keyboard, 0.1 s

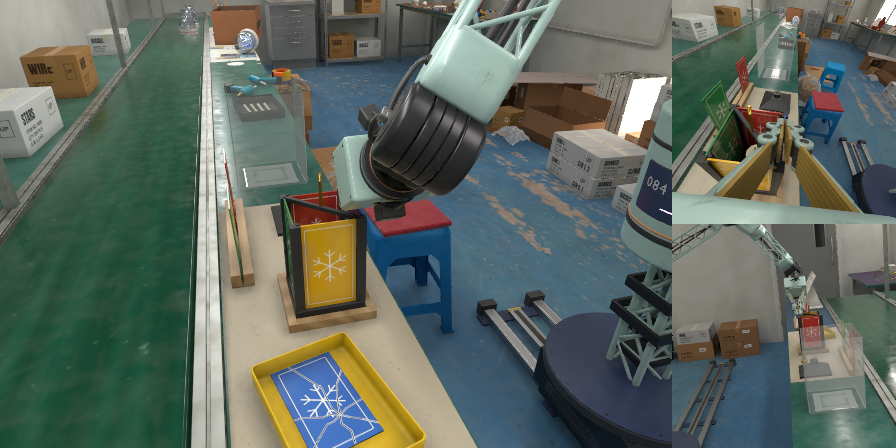R 21 347 708, -19 57 80, 97 0 24, 1. Base. Camera 551, -1 49 87, 100 2 0

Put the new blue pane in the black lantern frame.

> f2 x1
